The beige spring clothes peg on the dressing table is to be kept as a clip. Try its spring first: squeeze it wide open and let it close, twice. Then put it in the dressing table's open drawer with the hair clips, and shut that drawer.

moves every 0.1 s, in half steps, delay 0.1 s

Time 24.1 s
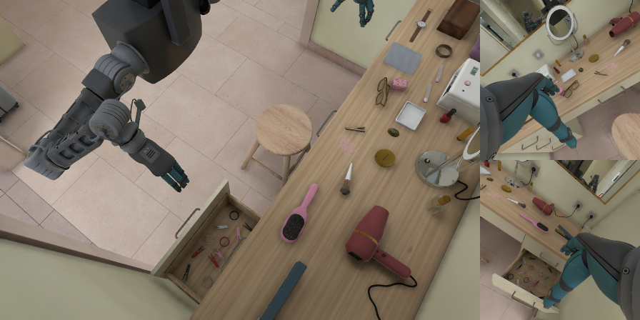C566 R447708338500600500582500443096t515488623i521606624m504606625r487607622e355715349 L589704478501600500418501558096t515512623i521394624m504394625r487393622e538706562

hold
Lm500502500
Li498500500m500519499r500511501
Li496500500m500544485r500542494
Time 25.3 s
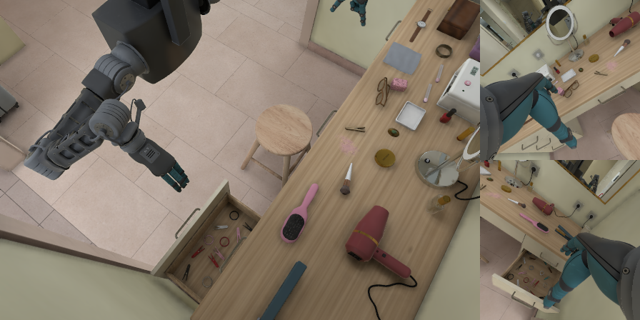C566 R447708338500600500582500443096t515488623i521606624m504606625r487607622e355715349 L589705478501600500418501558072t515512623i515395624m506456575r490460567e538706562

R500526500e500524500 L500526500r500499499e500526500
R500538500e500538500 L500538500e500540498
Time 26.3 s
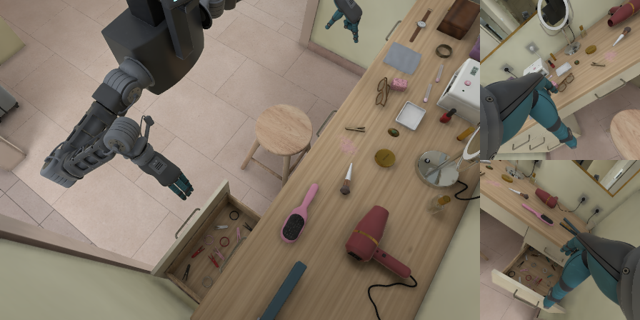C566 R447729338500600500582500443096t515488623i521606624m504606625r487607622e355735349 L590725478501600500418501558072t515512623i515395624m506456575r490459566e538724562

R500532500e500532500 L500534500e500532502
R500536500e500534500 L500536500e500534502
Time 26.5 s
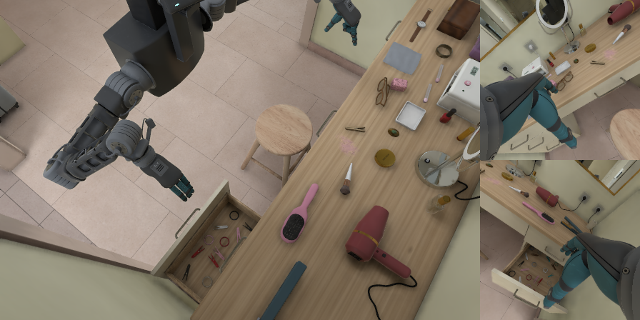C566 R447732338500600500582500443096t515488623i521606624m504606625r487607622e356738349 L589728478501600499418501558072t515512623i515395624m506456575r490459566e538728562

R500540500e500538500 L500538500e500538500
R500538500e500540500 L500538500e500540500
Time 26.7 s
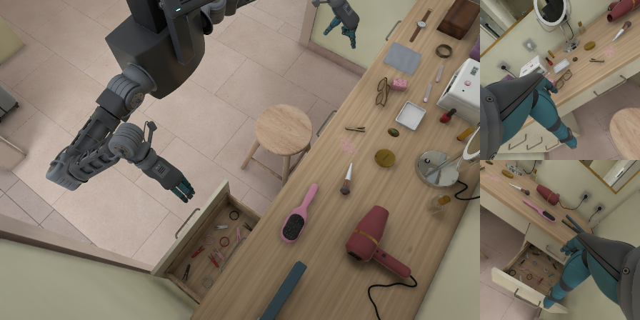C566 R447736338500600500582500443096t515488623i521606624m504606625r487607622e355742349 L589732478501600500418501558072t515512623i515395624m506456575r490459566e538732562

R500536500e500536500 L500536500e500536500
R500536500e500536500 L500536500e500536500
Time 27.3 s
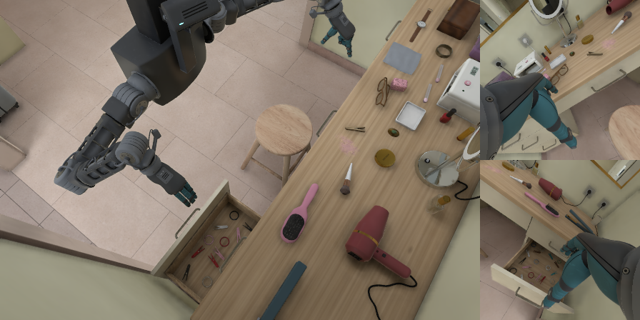C566 R447747338500600500582500443096t515488623i521606624m504606625r487607622e355754349 L589744478501600500418501558072t515512623i515395624m506456575r490459566e538743562

R500518500e500516498 L500518500e503526495
R500506500
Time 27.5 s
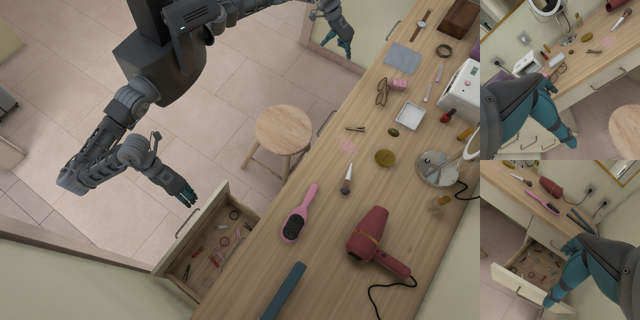C566 R447750338500600500582500443096t515488623i521606624m504606625r487607622e355757349 L590746478501600500418501558072t515512623i515395624m506456575r490459566e538747562

hold
hold
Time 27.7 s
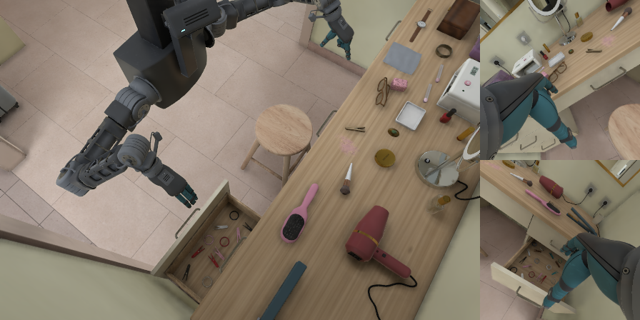C566 R447750337500600500582500443096t515488623i521606624m504606625r487607622e355757349 L589747478501600500418501558072t515512623i515395624m506456575r490459566e538749562

hold
hold
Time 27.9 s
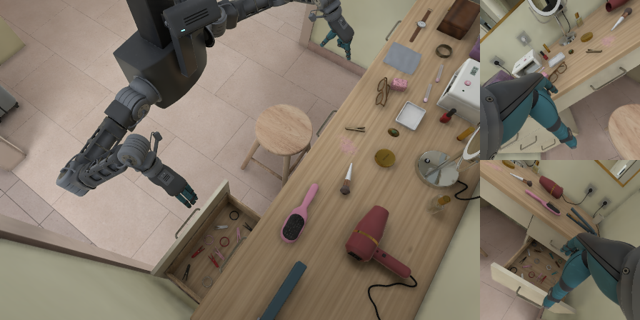C566 R447750338500600500582500443096t515488623i521606624m504606625r487607622e355757349 L590747478501600500418501558072t515512623i515395624m506456575r490459566e538748562

B500500497
B501500489
B503500476
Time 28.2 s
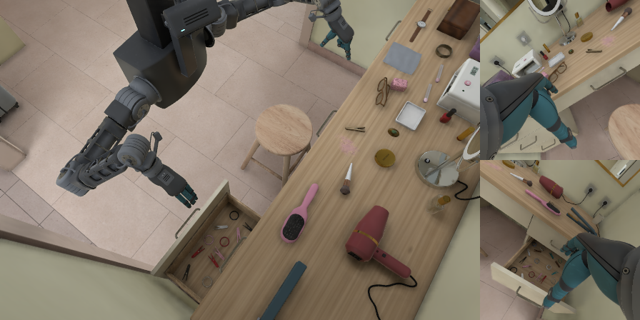C566 R447750338500600500582500443096t515488623i521606624m504606625r487607622e355757349 L590747477501600500418501558072t515512623i515395624m506456575r490459566e539748561

B505500462
L500500498 B506500449
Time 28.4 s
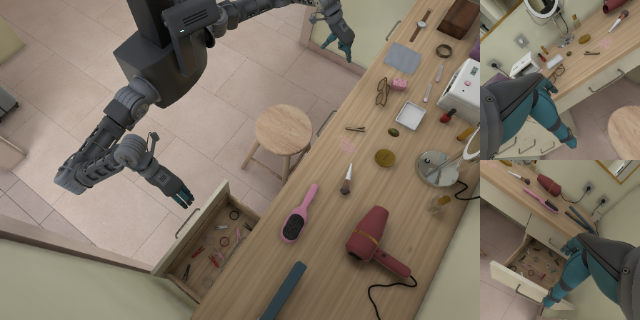C566 R443750337500600500580500441096t515488623i521606624m504606625r487607622e352757351 L590747472501600500420501560072t515512623i515395624m506456575r490459566e541748558

B507500439
B508501431
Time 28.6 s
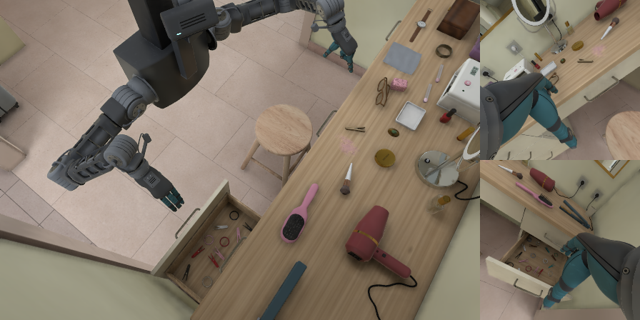C566 R434750335500600500576500435096t515488623i521606624m504606625r487607622e344758356 L590747460501600499425501566072t515512623i515395624m506456575r490459566e548748548

B509502426
B509502423
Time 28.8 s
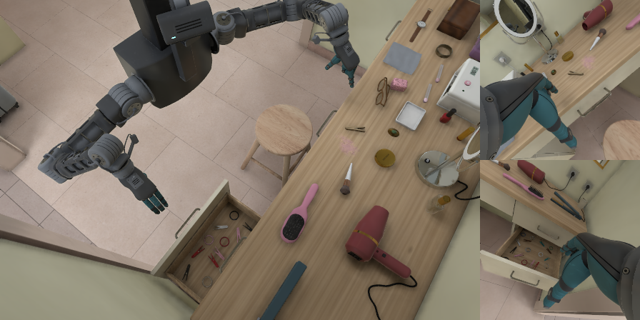C566 R422750334500600500569500428096t515488623i521606624m504606625r487607622e334758363 L589747443500600499432501573072t515512623i515395624m506456575r490459566e556748535

B509502423
B509502426
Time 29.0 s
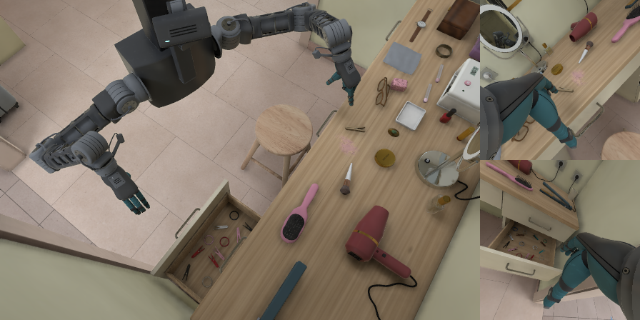C566 R408750334500600500561500420096t515488623i521606624m504606625r487607622e324758373 L587747423500600500440501580072t515512623i515395624m506456575r490459566e564748519

B508503431
B506503439
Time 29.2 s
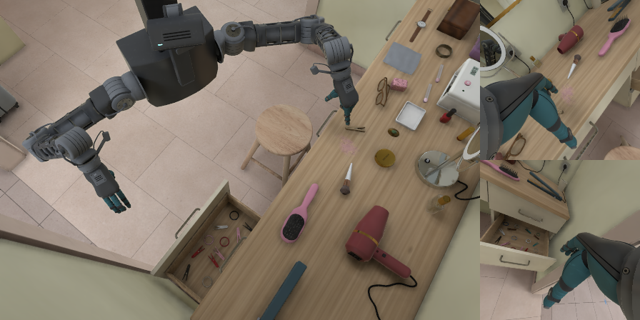C566 R394750336500600500551500414096t515488623i521606624m504606625r487607622e315758384 L582747405500600500449501586072t515512623i515394624m506456575r490459566e570748502

B505502449
B504502460
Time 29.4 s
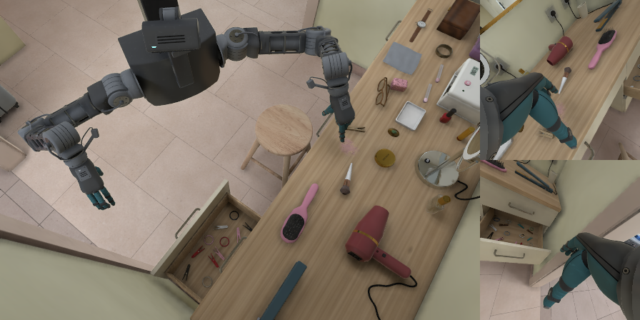C566 R383750339500600500543500410096t515488623i521606624m504606625r487607622e309758395 L576747390500600499458501591072t515512623i515394624m506456575r490459566e574748488

B503502473
B502501488
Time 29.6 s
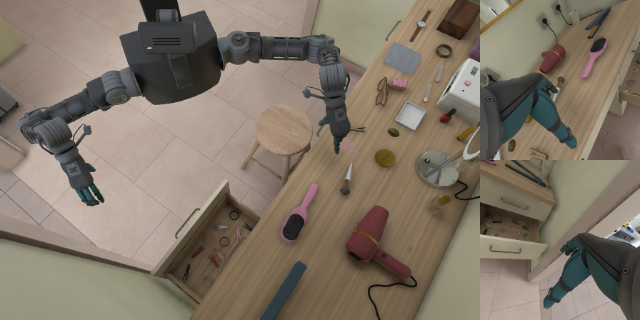C566 R376750342500600500537500407096t515488623i521606624m504606625r487607622e305758402 L572747381500600499464501593072t515512623i515394624m506456575r490459566e575748479

hold
hold
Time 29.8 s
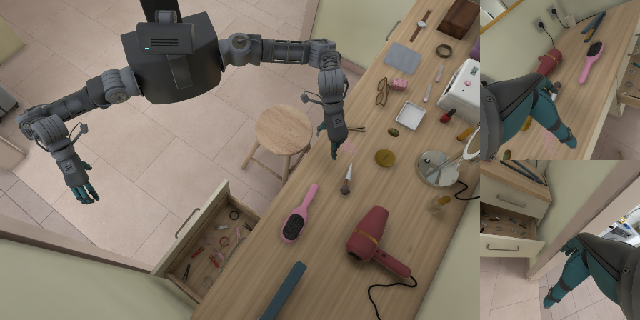C566 R373750343500600500535500406096t515488623i521606624m504606625r487607622e304758405 L570747377500600499466501594072t515512623i515394624m506456575r490459566e576748475

hold
hold
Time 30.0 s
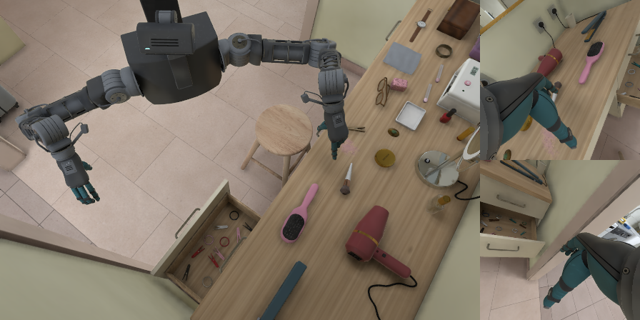C566 R374750343500600500536500407096t515488623i521606624m504606625r487607622e304758404 L570747377500600499465501594072t515512623i515394624m506456575r490459566e576748475

hold
L511500507500504500500t500491502i500509502
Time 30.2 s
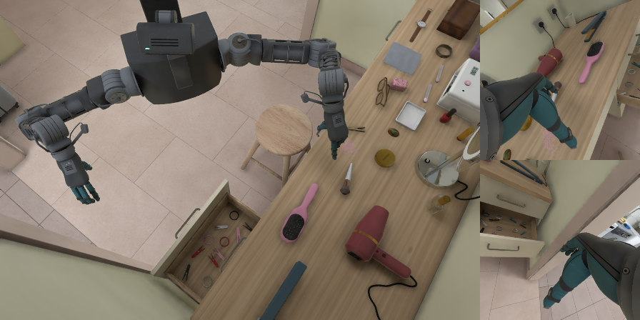C566 R374750343500600500536500407096t515488623i521606624m504606625r487607622e304758404 L570747377500600499465501594072t515512623i515394624m506456575r490459566e576748476

L522500515500508500500t500488501i500511501
L544498528500516500500t500488501i500513501
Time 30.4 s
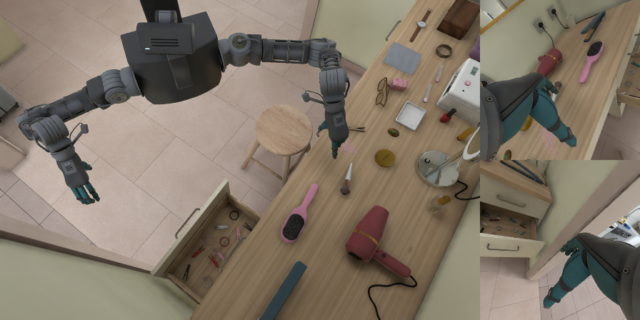C566 R374750343500600500536500407096t515488623i521606624m504606625r487607622e304758404 L572747378500600499467501595064t515507624i515400625m506456575r490459566e576748476

L564498539500522500500t500489500i500511500
L579498547500528500500t500489500i500512500
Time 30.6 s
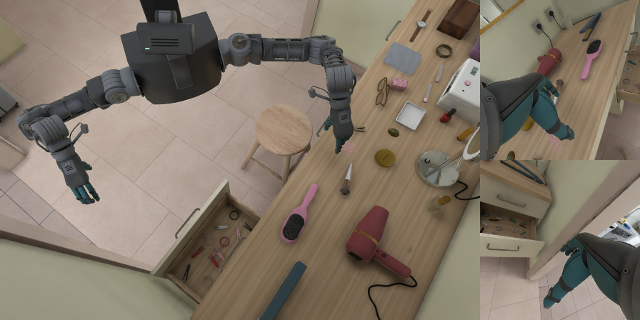C566 R374750343500600500536500407096t515488623i521606624m504606625r487607622e304758404 L577746382500600499474501596052t515500625i516408625m506456575r490459566e576748479

L586498553500530500500t500489500i500512500
L591498556500532500500t500489500i500512500
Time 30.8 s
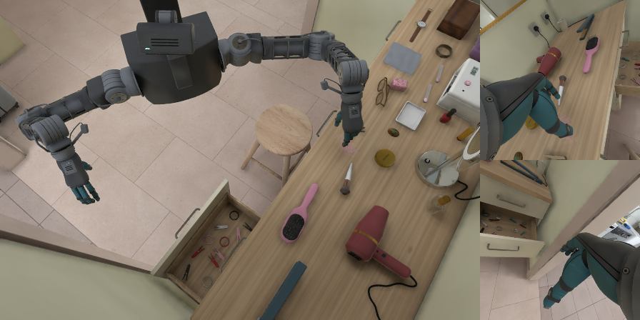C566 R374750343500600500536500407096t515488623i521606624m504606625r487607622e304758404 L585746387500600499484501599041t515493625i516416625m506456575r490459566e576748485

L591500556500532500500t500490500i500505500
L588504554502532500500t500491500i500505500
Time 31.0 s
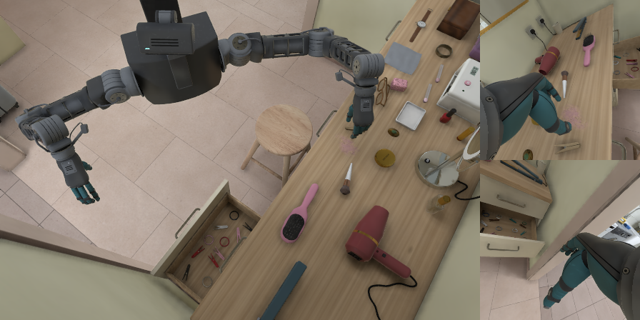C566 R374750343500600500536500407096t515488623i521606624m504606625r487607622e304758404 L595746393500600499495501600031t515486625i516423626m506456575r490459566e576747489

L582514551502528500500t500499499i500505499m500500499
L562538538500520500500t501490498i501516497m500500497r500500498
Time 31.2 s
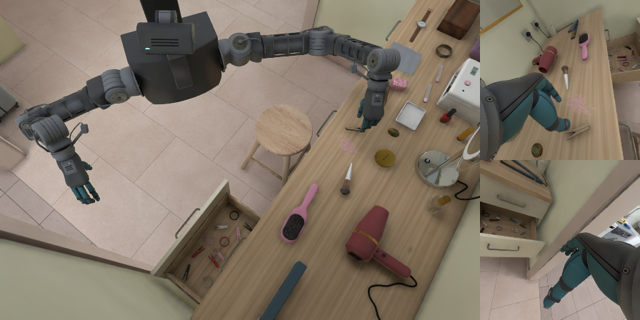C566 R374750343500600500536500407096t515488623i521606624m504606625r487607622e304758404 L604747398500600500507500600025t515481625i516425626m506456575r490459566e576747490

L538560525t500497499i500504499m500500499r500501500
L518558514t501486498i501511498m500500498r500500498
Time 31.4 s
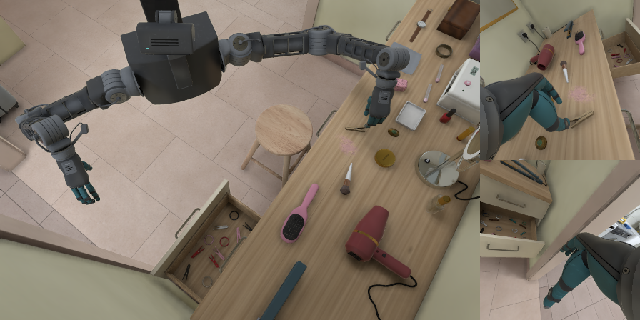C566 R374750343500600500536500407096t515488623i521606624m504606625r487607622e304758404 L610752402500600499513501599017t516478624i516434624m506456573r490459565e575747491

L509538507t499503501i499493502m500500502r500500501
L504516501
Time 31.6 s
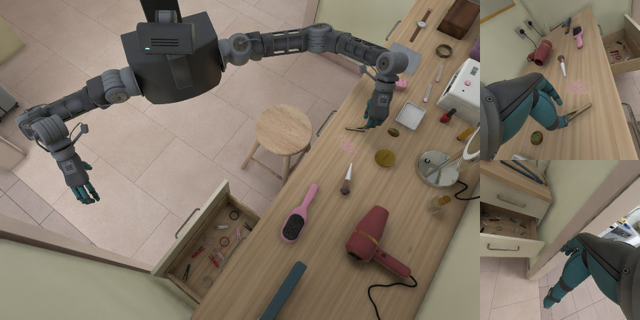C566 R374750343500600500536500407096t515488623i521606624m504606625r487607622e304758404 L611757403500600500513500599011t516472623i516436624m506456572r490460565e575748494

hold
hold
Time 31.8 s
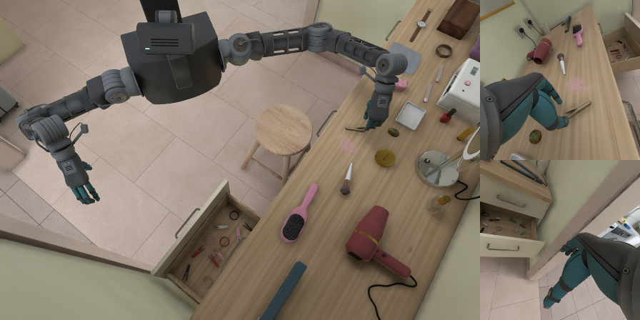C566 R374750343500600500536500407096t515488623i521606624m504606625r487607622e304758404 L612758403500600500513500599020t515478624i515429626m506456574r490460566e575747496

hold
L500512500
L500522500
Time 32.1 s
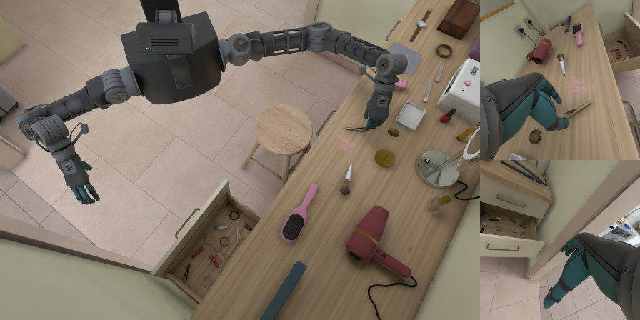C566 R374750343500600500536500407096t515488623i521606624m504606625r487607622e304758404 L612758403500600500513500599022t515479624i515428626m506456575r490460566e575747496

L498526500
L498524500500498500500
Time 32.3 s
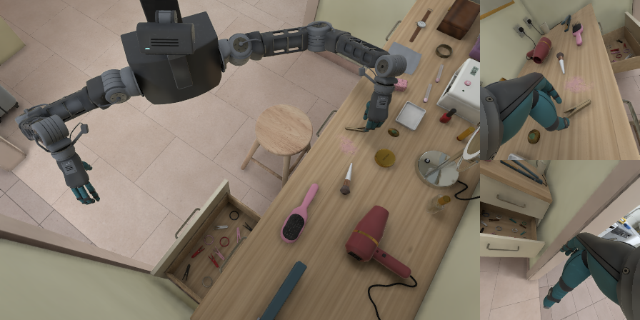C566 R374750343500600500536500407096t515488623i521606624m504606625r487607622e304758404 L612761403500600500513500599022t515479624i515428626m506456575r490460566e575747497

hold
L500506500
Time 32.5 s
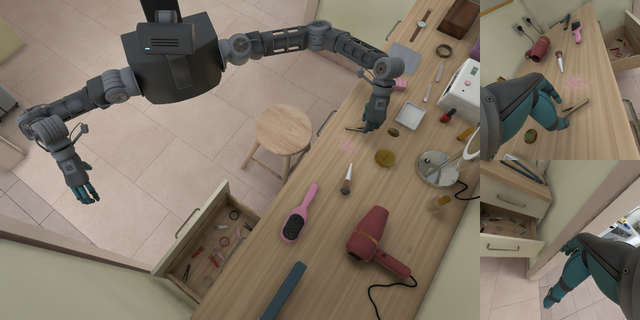C566 R374750343500600500536500407096t515488623i521606624m504606625r487607622e304758404 L612763403500600500512500599022t515479624i515428626m506456575r490460566e574747498

hold
hold
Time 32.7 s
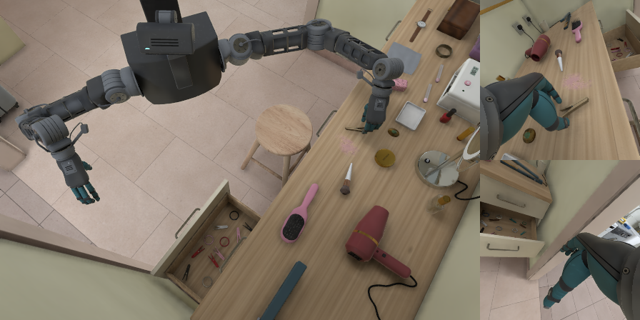C566 R374750343500600500536500407096t515488623i521606624m504606625r487607622e304758404 L612764403500600500512500599022t515479624i515428626m506456575r490460566e574747499

L502506500500502500500
L504512497500504500500
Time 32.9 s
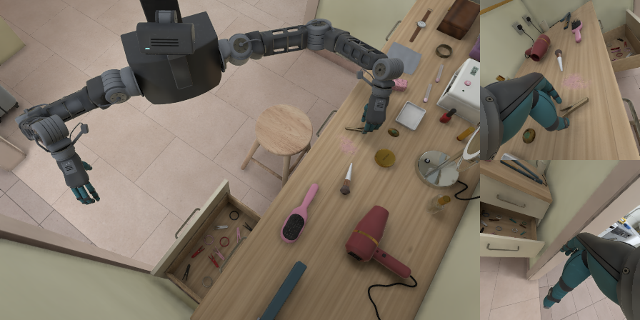C566 R374750343500600500536500407096t515488623i521606624m504606625r487607622e304758404 L612764403500600500512500599022t515479624i515428626m506456575r490460566e574747499

L502518498
L500522498
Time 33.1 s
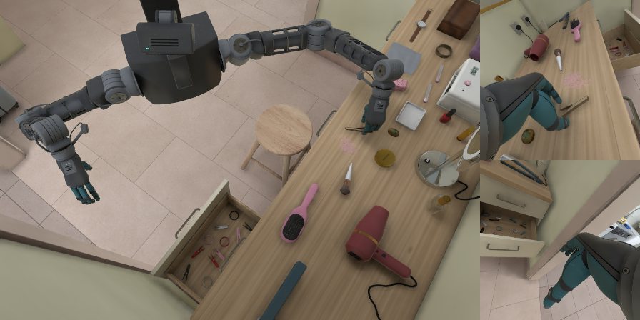C566 R374750343500600500536500407096t515488623i521606624m504606625r487607622e304758404 L612766403500600500514500599022t515479624i515428626m506456575r490460566e574747498

L500522500
L500518500
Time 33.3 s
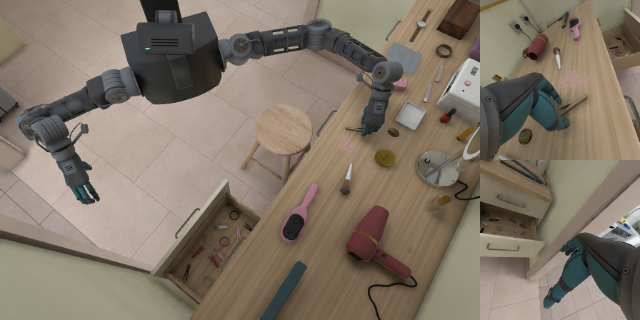C566 R374750343500600500536500407096t515488623i521606624m504606625r487607622e304758404 L612768403500600500514500599022t515479624i515428626m506456575r490460566e574747499

hold
L500512502i499499500
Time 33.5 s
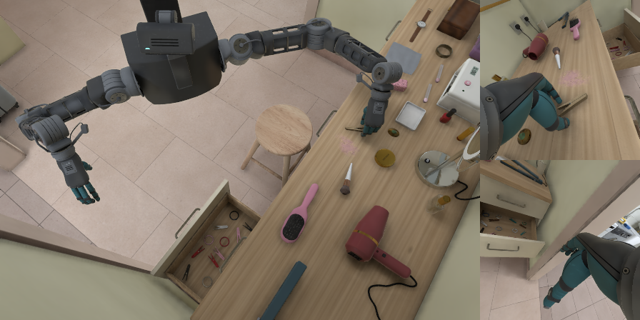C566 R374750343500600500536500407096t515488623i521606624m504606625r487607622e304758404 L612768403500600499514501599022t515479624i516428625m506456575r490460566e574747500

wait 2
L500508502i499499500
L498506502
L498502500i499499500
L500498500t500496500i500504500
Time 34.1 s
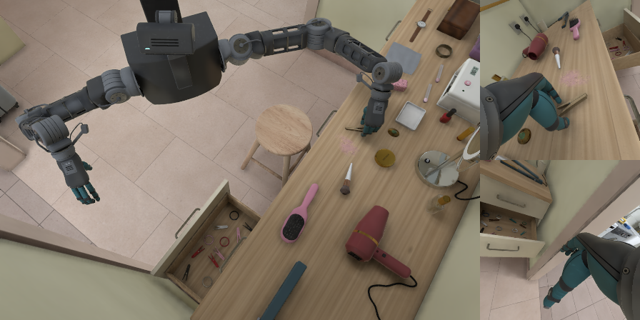C566 R374750343500600500536500407096t515488623i521606624m504606625r487607622e304758404 L612768403500600499514501599022t515479624i515427625m506456575r490460566e574747500

hold
Lt500495500i500505500
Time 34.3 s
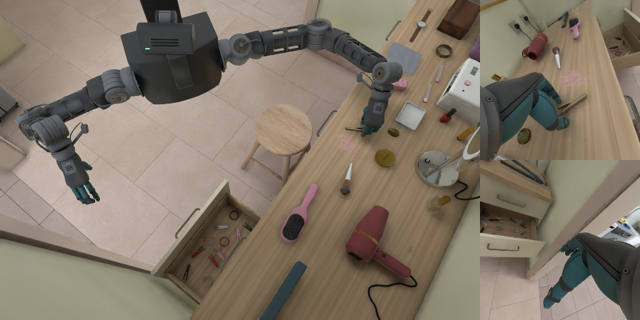C566 R374750343500600500536500407096t515488623i521606624m504606625r487607622e304758404 L612768403500600500514500599019t515477624i515429625m506456574r490460566e574747499

Lt500496500i500505500
Lt500496500i500505500
